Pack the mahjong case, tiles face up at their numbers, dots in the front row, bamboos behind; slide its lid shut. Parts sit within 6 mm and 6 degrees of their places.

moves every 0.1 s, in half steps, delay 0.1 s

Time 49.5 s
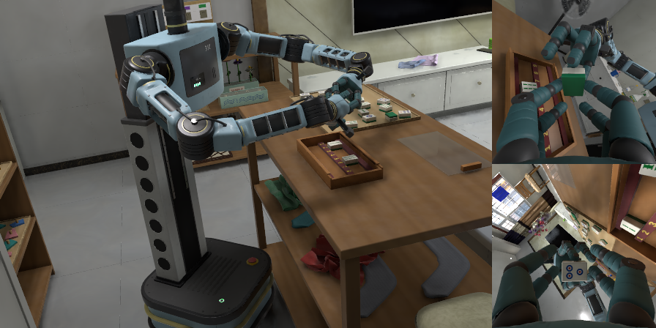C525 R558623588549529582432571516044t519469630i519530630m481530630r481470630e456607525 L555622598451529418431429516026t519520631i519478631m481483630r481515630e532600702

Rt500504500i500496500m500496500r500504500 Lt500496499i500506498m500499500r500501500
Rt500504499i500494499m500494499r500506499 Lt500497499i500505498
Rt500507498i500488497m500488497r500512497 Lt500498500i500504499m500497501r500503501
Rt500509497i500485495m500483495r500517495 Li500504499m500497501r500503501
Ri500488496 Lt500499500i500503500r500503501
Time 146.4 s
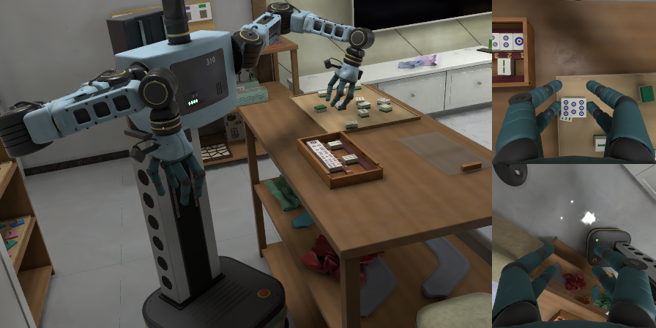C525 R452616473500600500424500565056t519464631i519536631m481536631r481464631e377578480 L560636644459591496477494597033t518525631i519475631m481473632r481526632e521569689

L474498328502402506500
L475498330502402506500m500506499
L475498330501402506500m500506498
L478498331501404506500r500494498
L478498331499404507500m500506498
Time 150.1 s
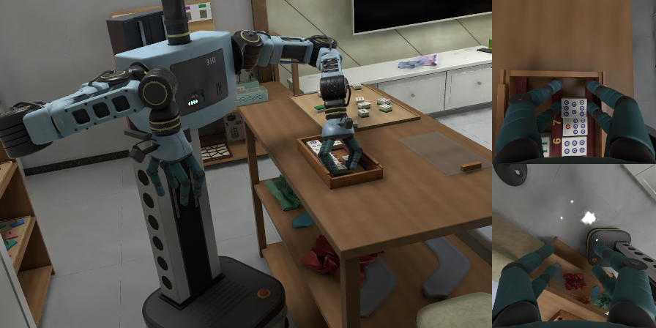C525 R452616473501600500424501565056t519464631i519536631m481536631r481464631e377578481 L549653556501590457403490479034t518525631i519475631m481475631r481526631e550594656

L501498502m500496499r500502498
L502488504m500494500r500503499
L504472505m500493500r500504500
L507450510500498500500i500498500m500493501r500506501
L512432523503494501500r500507501
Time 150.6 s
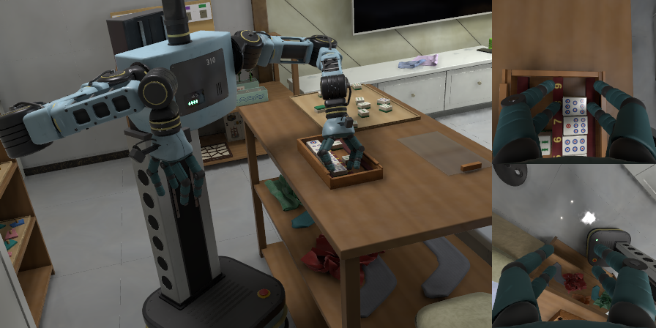C525 R452616473501600500424500565056t519464631i519536631m481536631r481464631e377578481 L549652557500590457403490478054t518536631i519465631m481470630r481529630e550594657

L529424557506484504500m500496501
L546424593509472507500m500498500
L563442627513460510500
L573462651515450511500
L579480664518442512500
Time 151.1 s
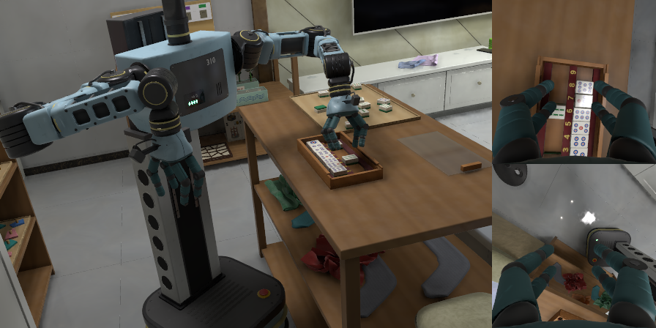C525 R452616473501600500424500565056t519464631i519536631m481536631r481464631e377578481 L556639568503592460406489467055t518536631i519464631m481464631r481536631e546586666

L581492670519436509500
L582498672519432509500
L581500674520428507500e427460559
L582502676519424505500
L580502677519422503500
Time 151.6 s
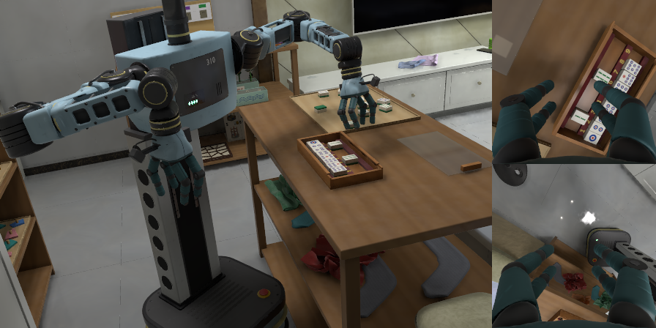C525 R452616473501600500424500565056t519464631i519536631m481536631r481464631e377578481 L571637599510596474428489431056t518536631i519464631m481464631r481536631e532575682

L578502678517420499500
L578500678516418497500
L576498678517418493500
L576498678515418489500
L574498679512420488500
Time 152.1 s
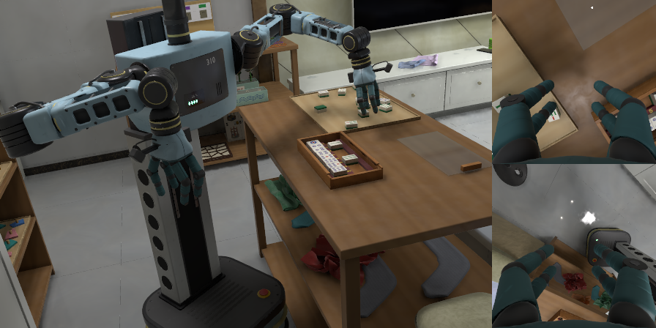C525 R452616473501600500424501565056t519464631i519536631m481536631r481464631e377578481 L587637632519598491472497404056t518536631i519464631m481464631r481536631e522570688

L573498680511422485500e480494509
L570498679510424483500
L570498679509428481500
L570504679508432479500
L569512677507436480500
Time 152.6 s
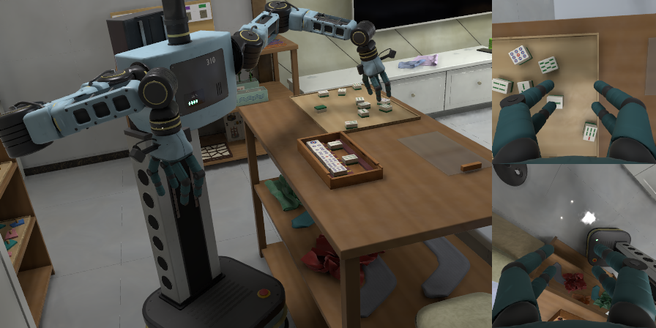C525 R452616473501600500424501565056t519464631i519536631m481536631r481464631e377578481 L602637666527596509522503403056t518536631i519464631m481464631r481536631e518568690

L564532666507442480500
L556552650505450481500
L540568613506462484500
L525572574506476489500
L511554541
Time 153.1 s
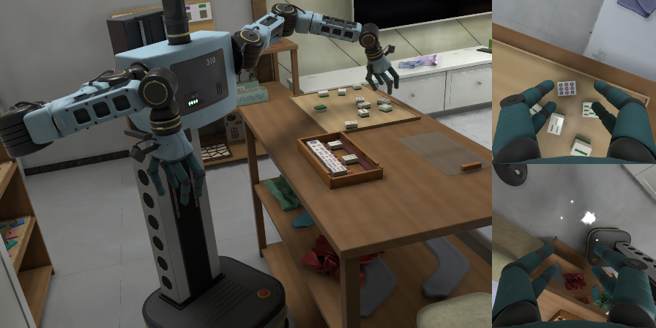C525 R452616473501600500424501565056t519464631i519536631m481536631r481464631e377578480 L614643696532592522556500417056t518536631i519464631m481464631r481536631e523571688

L503532518503494497500
hold
hold
hold
hold
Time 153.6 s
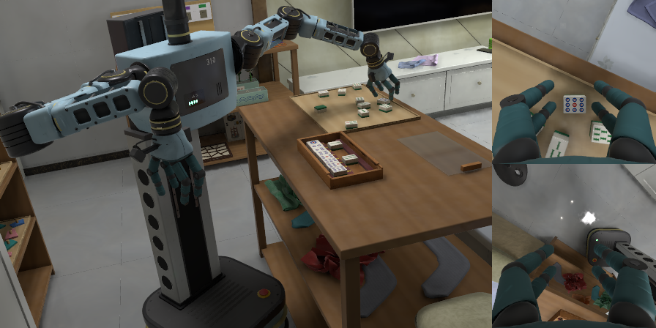C525 R452616473501600500424501565056t519464631i519536631m481536631r481464631e377578481 L616650701533591525561500421056t518536631i519464631m481464631r481536631e526573686

L498498501
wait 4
L497498499
hold
hold
hold
L497506499499500498500t500498500i500503500m500503500r500497500
L499514498t500494499i500509499m500509499r500491499
L499520498501500497500t500498500i500503500m500503500r500497500
L499518498t500494499i500508499m500508499r500492499
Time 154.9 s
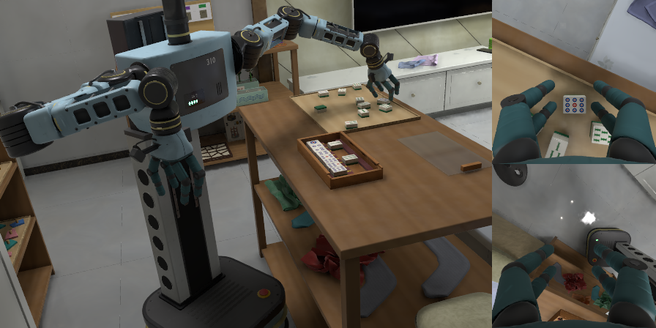C525 R452616473501600500424501565056t519464631i519536631m481536631r481464631e377578480 L616651700533591525561500421051t518534631i519466631m481466631r481533631e526573686

L497512499t500500501i500499500m500499500r500502500
hold
Lm500497501r500503501
Lt500501500
hold
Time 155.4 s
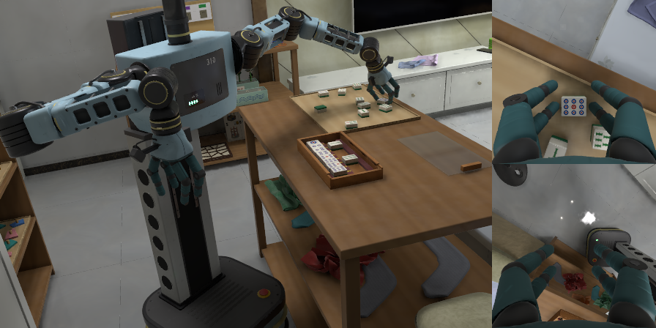C525 R452616473501600500424501565056t519464631i519536631m481536631r481464631e377578480 L616654700534590526561500421047t518532632i519469631m481469631r481532631e527574686

hold
L498500501t500494500i500504501m500505500r500495500
L500502500498498501500t500495500
Lt500495500i500505500m500505500r500495500
L498500501i500501500m500502500r500499500
L498498501500500500500t500495499i500507499m500507499r500493499
L497492499t500492498i500511497m500512497r500488497
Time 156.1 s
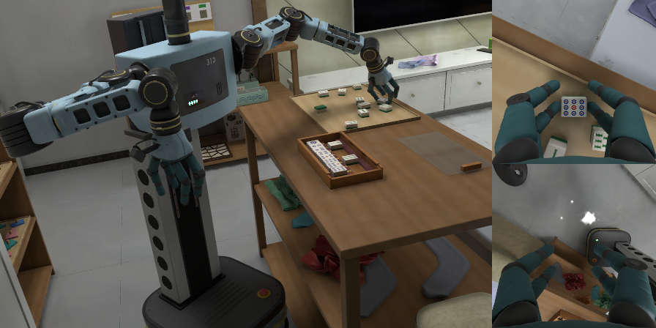C525 R452616473501600500424501565056t519464631i519536631m481536631r481464631e377578480 L616654700533591526562500421038t518527631i519472631m481472631r481528631e527574685

L496470495500502500500t500491497i500514496m500514496r500486496
L493442488500504500500t500501500i500499500m500501500r500498500
L482416462499514498500i500494502m500501500
L469404428499526498500
L454414393497538499500m500503500e436468528
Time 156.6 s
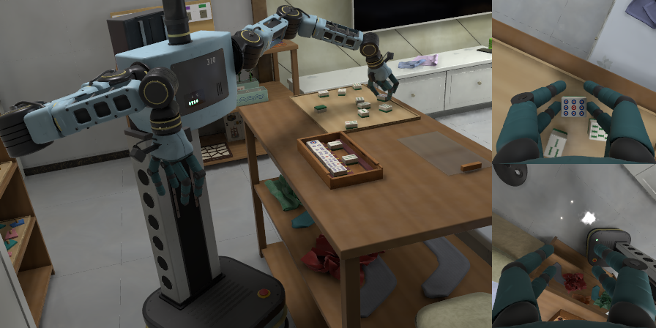C525 R452616473500600500424500565056t519464631i519536631m481536631r481464631e377578480 L615648698534591525560500420027t518522630i519479630m481473631r481527631e525572687

L444432363497548497500r500497500
L437458347495554498500m500504500r500496500
L432476336495560498500
L428490333494564501500m500504499
L428496331494568501500r500495499
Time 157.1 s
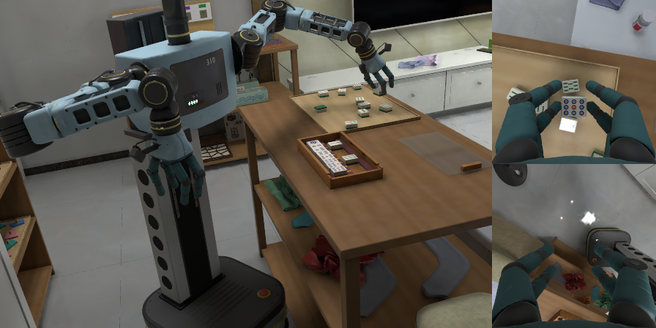C525 R452616473500600500424500565056t519464631i519536631m481536631r481464631e377578480 L606636674541590513534498406033t518524631i519475631m481473632r481527632e513566691

L428498331492570501500m500505499
L428498331492572501500m500505499
L428500331490572502500r500494499e511514500
L428500331492574501500
L428498331490576502500m500506498r500494498
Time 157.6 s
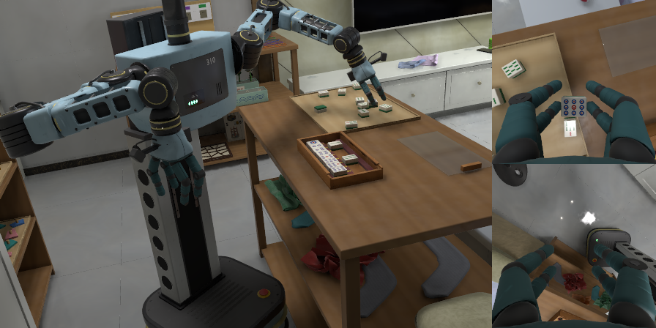C525 R452616473500600500424500565056t519464631i519536631m481536631r481464631e377578480 L593635642542590491490494401033t518524631i519475631m481474632r481526632e511565692

L427498329493576503500r500494498
L425498330493576503500
L425500330493574505500m500507498r500493498
L426498332493572505500
L424498332493572505500
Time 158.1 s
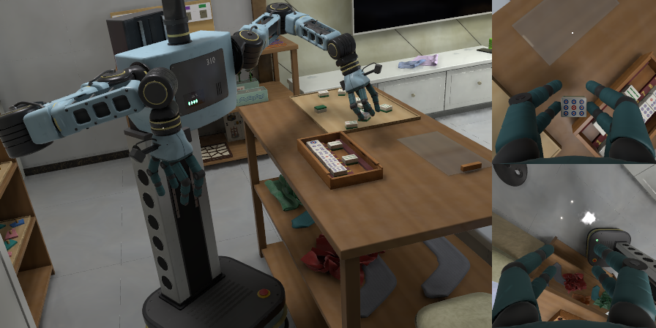C525 R452616473500600500424500565056t519464631i519536631m481536631r481464631e377578480 L579635609530590469445490417033t518524631i519475631m481474631r481526631e521570689

L423498331493570505500
L423498331493568505500m500508499
L423500331493562505500r500492499
L424504332495558504500
L425514341495552504500r500492498e583564369
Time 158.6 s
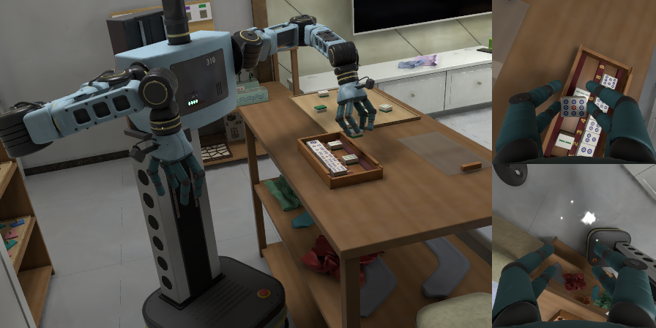C525 R452616473501600500424501565056t519464631i519536631m481536631r481464631e377578481 L565636577510590457415486450033t518524631i519475631m481474631r481526631e540581675

L431526353497546503500m500509498
L444540385497534503500
L460548417498522501500r500491498
L476540454
Lm500510498
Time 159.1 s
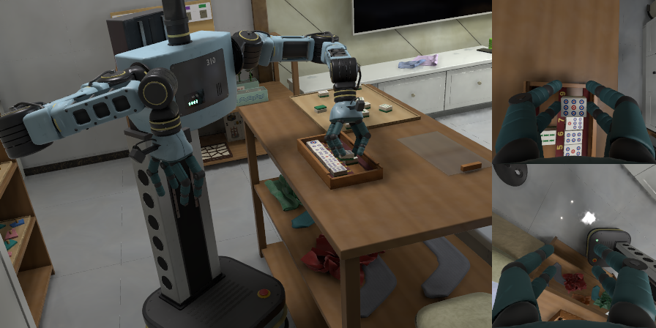C525 R452616473501600500424501565056t519464631i519536631m481536631r481464631e377578481 L553641551495589456405483476033t518524631i519475631m481474631r481526631e553592652

hold
hold
hold
Lr500490498
Lm500511498
Lm500511497
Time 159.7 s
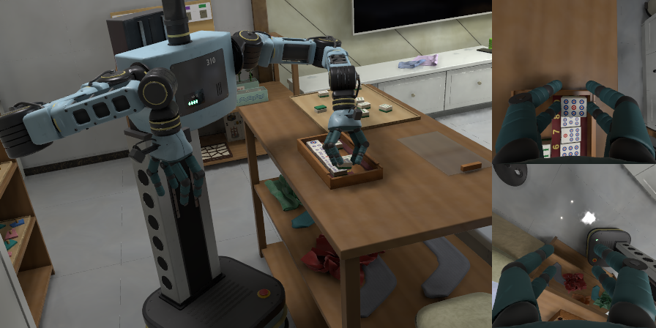C525 R452616473501600500424501565056t519464631i519536631m481536631r481464631e377578481 L551644548495589455404483478033t518524631i519475631m481474631r481526631e553594649

hold
hold
Lm500511497r500489497
hold
L501500502
Lr500488497
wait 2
L498512505501502502500
L497524508m500512497r500487497
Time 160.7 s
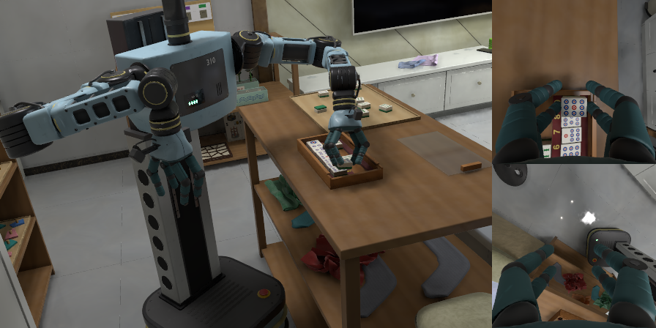C525 R452616473501600500424501565056t519464631i519536631m481536631r481464631e377578481 L551644548495589455404483478033t518524631i519475631m481475631r481526631e553594649

L497530508
L498526505
L499522503
L498520501m500512496
L498520501r500486496
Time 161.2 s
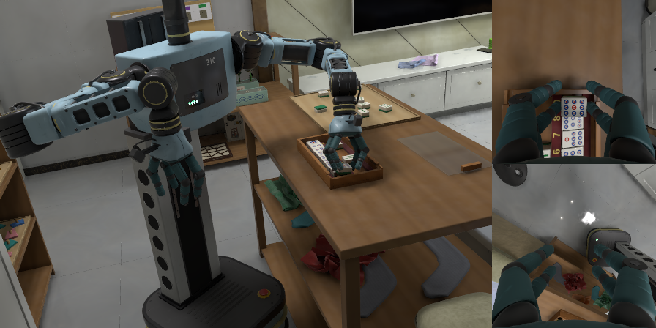C525 R452616473501600500424501565056t519464631i519536631m481536631r481464631e377578481 L551649549493589456404482478033t518524631i519475631m481475631r481526631e553595650

L498520501
L499516503498500496500
L501510502501500493500
L499506503502500488500m500513497
L496504502503500486500
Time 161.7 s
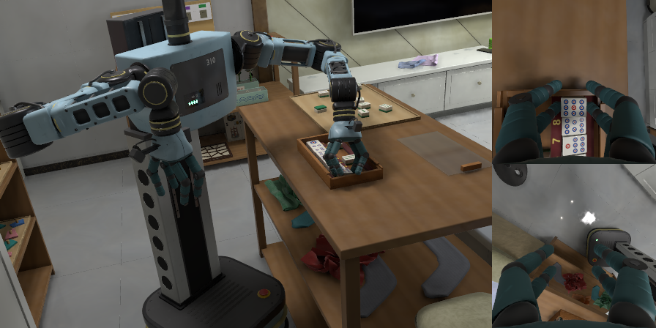C525 R452616473501600500424501565056t519464631i519536631m481536631r481464631e377578481 L551652549495589455404483479033t518524631i519475631m481474631r481526631e552596650

hold
Lm500513497r500485496
hold
hold
hold
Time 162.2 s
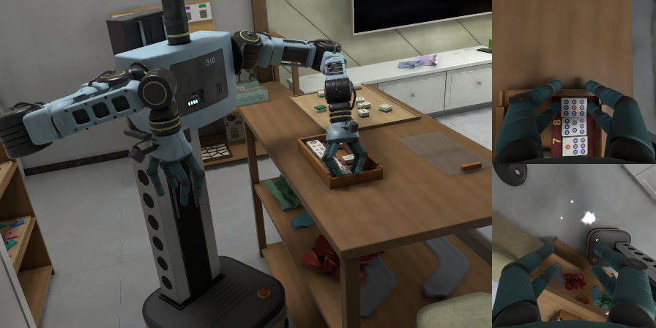C525 R451616473501600500424501565056t519464631i519536631m481536631r481464631e377578481 L551653549500590457403490478033t518524631i519475631m481475631r481526631e553596649

L501500502t500513500i500487500m500500499r500498498
L501496502t500514501m500497500r500501499
L503486503m500494500r500503499
L504472505t500505500m500493500r500504500
L505450511500502500500m500491500r500506500
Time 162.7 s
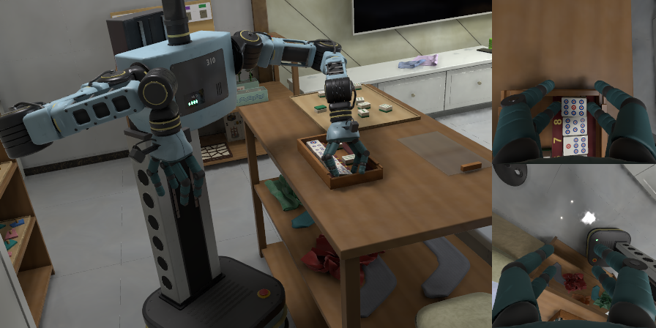C525 R452616473501600500424500565056t519464631i519536631m481536631r481464631e377578481 L551652549500590457403490478057t518537631i519464631m481471631r481528630e553596649

L508432523502506499500m500492501r500508501
L516422558503516497500i500499500r500507501
L528424597507530495500m500497500
L536440635508544494500r500503500
L542460658510554493500
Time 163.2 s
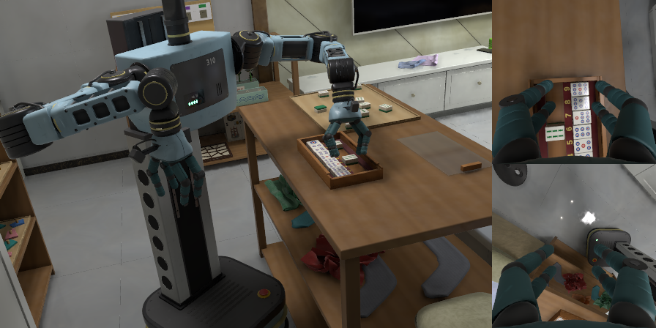C525 R452616473501600500424500565056t519464631i519536631m481536631r481464631e377578481 L554640558498591458401492487059t518538631i519462631m481463631r481537631e551591656

L544478670510564493500
L547490676510568493500
L548496678508574494500
L547498680507576495500
L545500681506580498500e439470556
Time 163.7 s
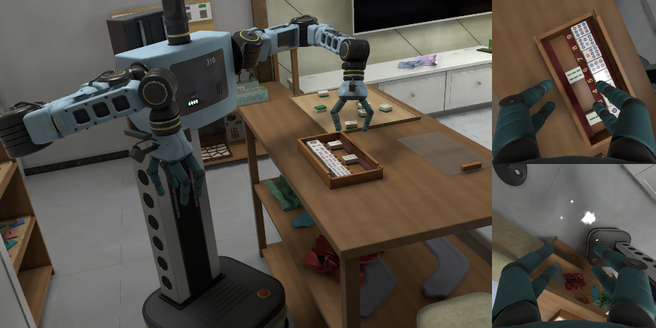C525 R452616473501600500424500565056t519464631i519536631m481536631r481464631e377578481 L563636590487594467404496528060t518538631i519462631m481462631r481538631e539580676

L545498683504580498500e446474542
L545498683501580502500e459484531
L546500685499580503500
L547498687497578503500
L547500687496576506500
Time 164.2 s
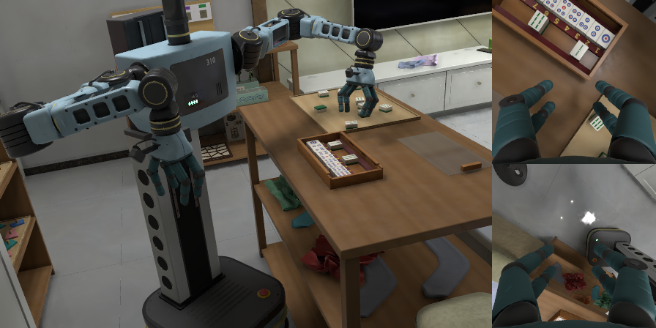C525 R452616473501600500424501565056t519464631i519536631m481536631r481464631e377578481 L572636624473594478431497572060t518538631i519462631m481462631r481538631e529574684

L550504688496572506500
L549512686494568507500
L548532678494562507500
L542552658494554507500
L532570621498540505500
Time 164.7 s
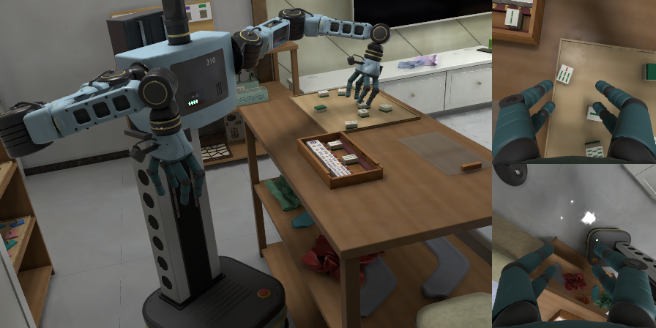C525 R452616473501600500424501565056t519464631i519536631m481536631r481464631e377578481 L582638659462592488469500595060t518538631i519462631m481462631r481538631e529574684

L519574579499528503500
L508558544
hold
L499514509
hold
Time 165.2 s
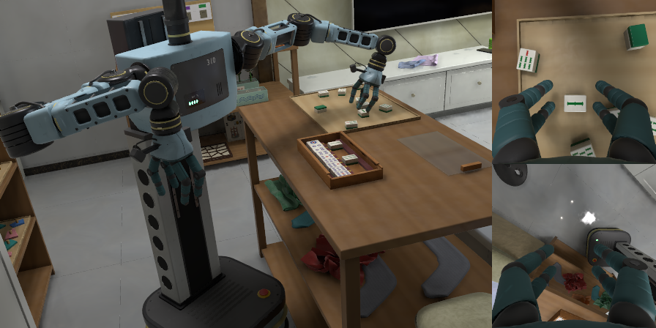C525 R452616473501600500424501565056t519464631i519536631m481536631r481464631e377578481 L585649672458590493484501599060t518538631i519462631m481462631r481538631e535579680

L498500501502500499500
L498500501
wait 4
L497498499
hold
hold
hold
L496510500t500495500i500505500m500505500r500495500
L491520499
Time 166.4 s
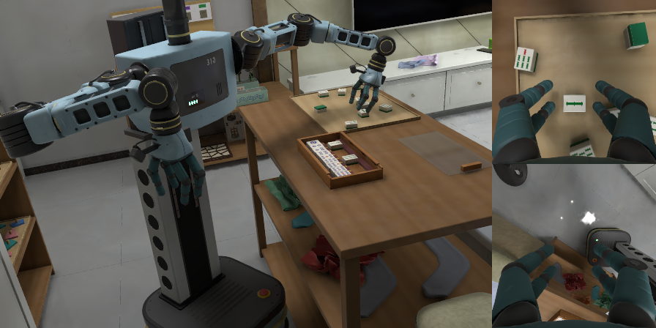C525 R452616473501600500424501565056t519464631i519536631m481536631r481464631e377578481 L585650672458591493484500599060t518538631i519462631m481462631r481538631e535579680

L491524499t500495500i500505500r500495500
L494522501i500504500m500505500r500495500
Lt500494499i500510499m500510499r500490499
Lt500499500i500501500m500501500r500499500
hold
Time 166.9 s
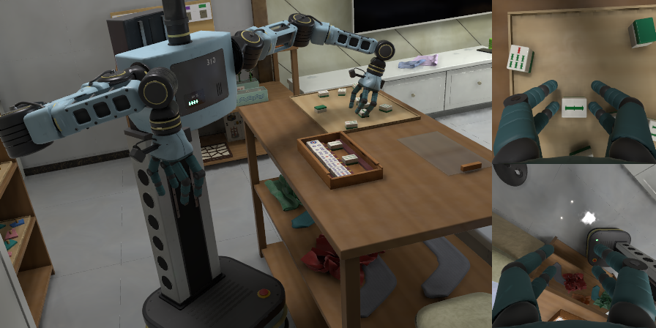C525 R452616473501600500424501565056t519464631i519536631m481536631r481464631e377578481 L585654672458591493484500599044t518531631i519471631m481471631r481529631e535579680

hold
hold
hold
L499500498t500495500i500505500m500505500r500495500
L499502498m500505500
Lt500495500i500505500r500495500
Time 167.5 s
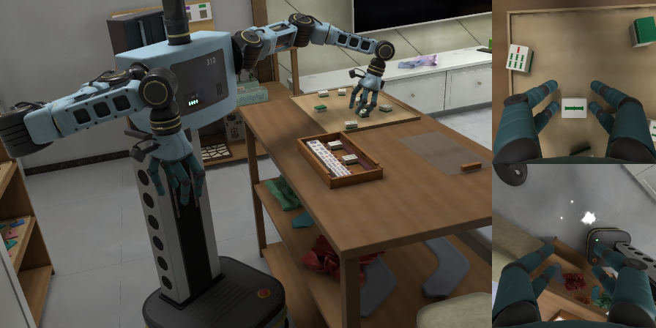C525 R452616473501600500424501565056t519464631i519536631m481536631r481464631e377578481 L585654672458591493484500599043t518530631i519470631m481470631r481530631e535579680

Lt500499500i500502500m500501500r500498500
Lt500496499i500507499m500506499r500493499
L498494501t500493498i500511497m500512497r500488497
L497470497t500492498i500513497m500514497r500486497
L492444491501506502500i500509497
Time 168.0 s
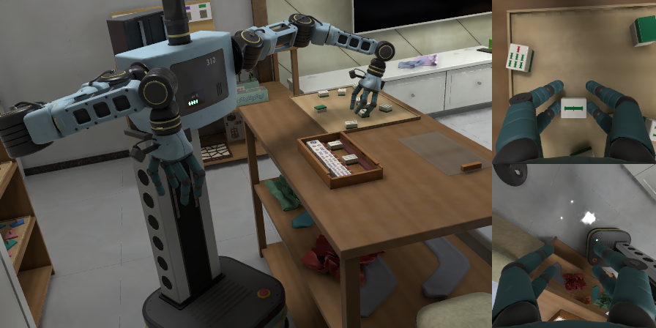C525 R452616473501600500424501565056t519464631i519536631m481536631r481464631e377578481 L585654672458591493484500599027t518523630i519479630m481474631r481526631e535579679

L478418468503524501500t500504501i500494501m500501500r500499500
L459406446504546500500t500505502i500491502m500502500
L441416419508568499500
L429434400511584500500m500503500e478488516
L422458388511594500500i500498501r500497500
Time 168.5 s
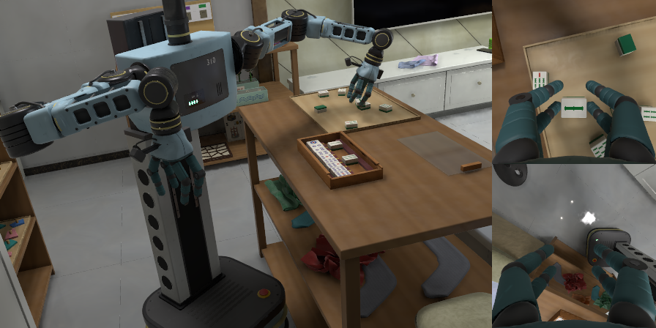C525 R452616473500600500424500565056t519464631i519536631m481536631r481464631e377578480 L579640664459591506508497600031t518524631i519477630m481473631r481527631e531575683

L420476384510600498500m500504500
L419488382509604496500r500496500
L418494380508604494500m500504500r500496499
L418500379508604494500m500505499r500495499
L417506377506600493500
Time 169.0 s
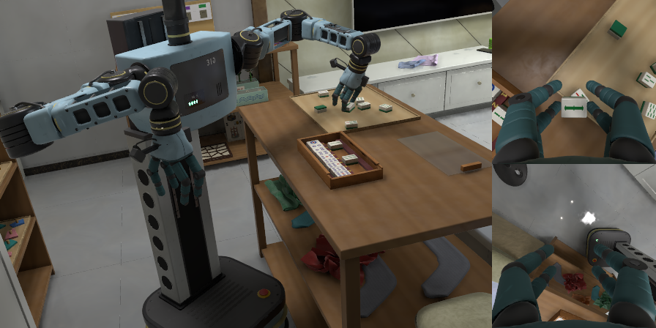C525 R452616473500600500424500565056t519464631i519536631m481536631r481464631e377578480 L565636642476590536567489573033t518525631i519475631m481473632r481527632e531575683

L418516379504592494500r500495499
L423528385502582495500
L437542407500560496500m500506499
L454550433499538498500r500494498
L473540462499520498500m500506498
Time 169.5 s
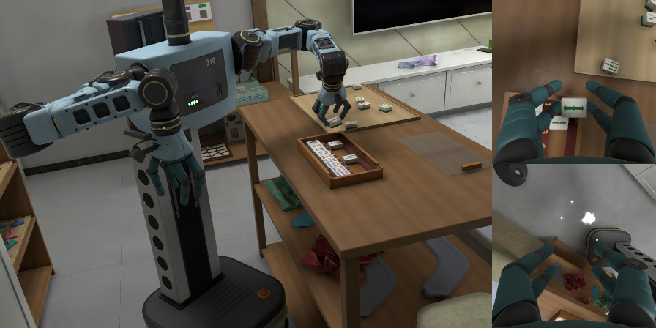C525 R452616473500600500424500565056t519464631i519536631m481536631r481464631e377578480 L552640621503589546595483527033t518525631i519475631m481474632r481526632e542583673

Lr500493498
L493510494m500507498
hold
hold
Lr500493498
Lm500508498
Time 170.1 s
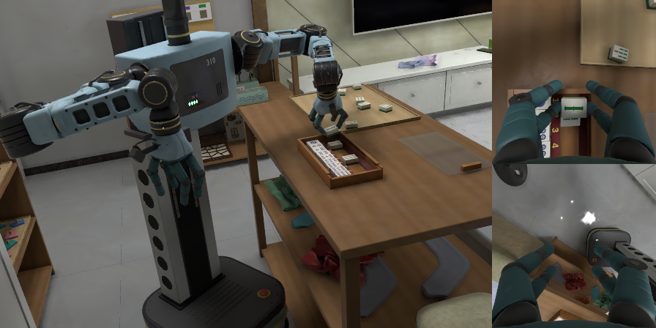C525 R452616473501600500424501565056t519464631i519536631m481536631r481464631e377578481 L549644618506589545596483521033t518525631i519475631m481474631r481526631e545587669

Lr500492498
hold
hold
Lm500509498
Lr500491499
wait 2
L499512503498498501500
L498522505498496501500m500510498
L496526506r500490498
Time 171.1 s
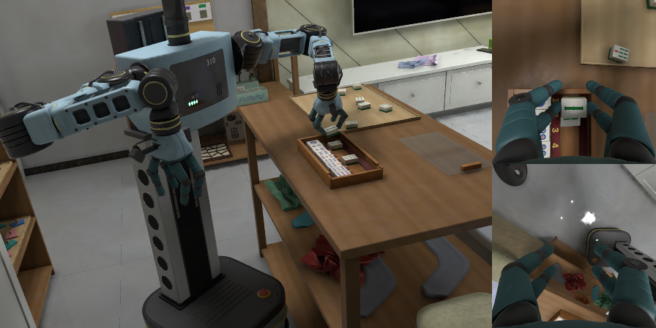C525 R452616473501600500424501565056t519464631i519536631m481536631r481464631e377578481 L549645618506589545596483522033t518525631i519475631m481474631r481526632e544587669

L497524503
L496522502r500490497
L498520501
L498520501m500511498
L498520501r500490497
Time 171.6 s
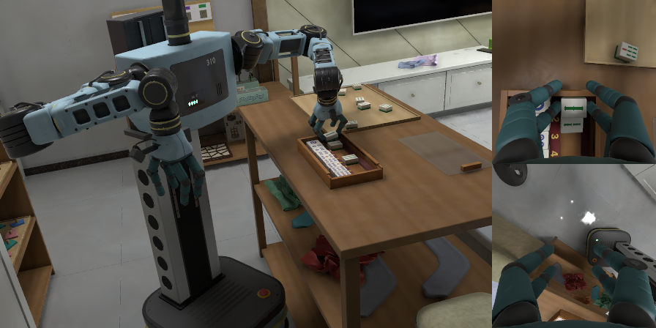C525 R452616473501600500424501565056t519464631i519536631m481536631r481464631e377578481 L549650618505589545596483523033t518525631i519475631m481474631r481526631e544588669

L498516501497500503500m500511497
L498512501496500506500r500489497
L498506501496500510500m500511497
L501504502497500512500m500512497
hold
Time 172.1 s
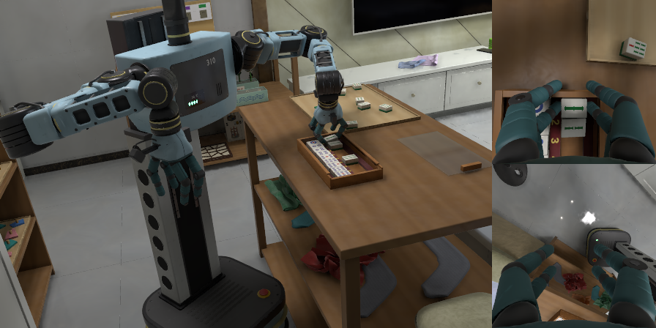C525 R452616473501600500424501565056t519464631i519536631m481536631r481464631e377578481 L549652618502590543596486524033t518525631i519475631m481475631r481526631e544588669

Lr500488497
L501502502499500503500
hold
hold
Lr500487497
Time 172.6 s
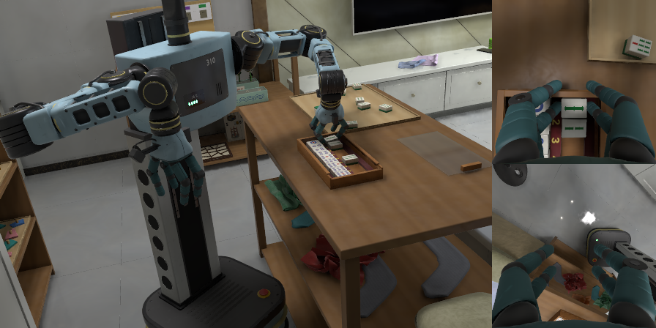C525 R452616473501600500424501565056t519464631i519536631m481536631r481464631e377578481 L549653618498591542597491524033t518525631i519475631m481475631r481526631e544588669

Lt500506500i500494500m500506498r500493498
L498500501t500511500i500489500m500499499r500500499
L498498501m500497499r500502499
L496488500m500495499r500503499
L494474502m500495499r500504499
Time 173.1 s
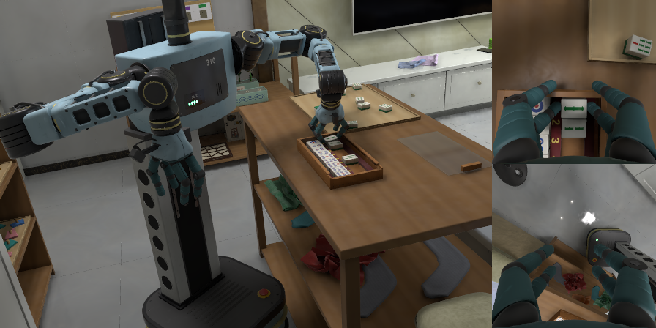C525 R452616473501600500424500565056t519464631i519536631m481536631r481464631e377578481 L549653618498591542597491524051t518534631i519466631m481472630r481527631e544588669

L499452507m500494500r500506500
L506436519m500494501r500506501
L524426546501498502500r500505501
L542424578
L558438610500496504500r500502500
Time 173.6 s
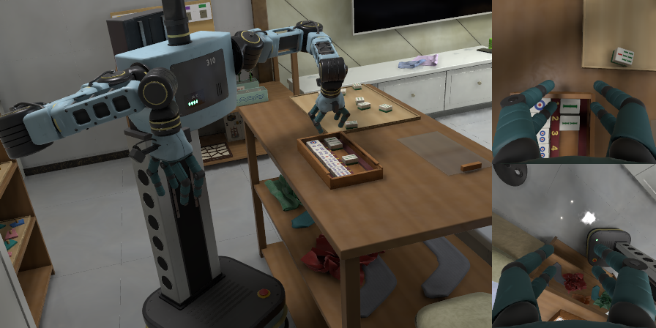C525 R452616473501600500424500565056t519464631i519536631m481536631r481464631e377578481 L550643622498591542597491524054t518535631i519465631m481465631r481534631e542584672

L570456633e417440570
L578474647500496504500e416448562
L582486652500496504500e424460550
L584494656500494504500e439468535
L584498656500494504500e454476524
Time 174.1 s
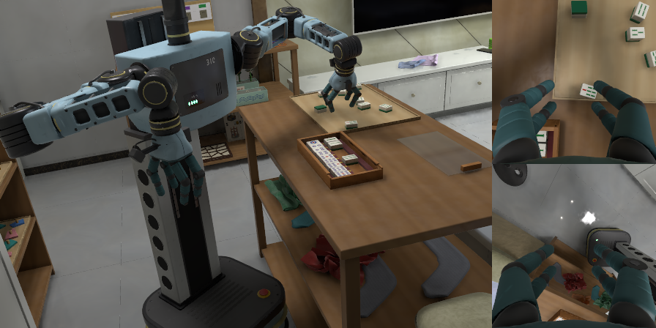C525 R452616473501600500424501565056t519464631i519536631m481536631r481464631e377578481 L564636646493591541596495527055t518535631i519464631m481465631r481536631e527573685

L585498657e466484517
L583500658502496504500
L584506656501496502500
L580516653502496504500
L576536642501496502500
